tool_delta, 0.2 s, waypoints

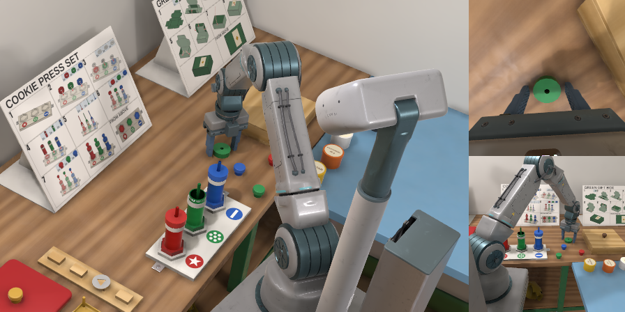R 149 1351 1589, 1 100 1, 89 -1 46, 65. Base. Camera 1367, 9 65 75, 99 -13 0

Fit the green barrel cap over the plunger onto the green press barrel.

R500500499500500500479 B500500500
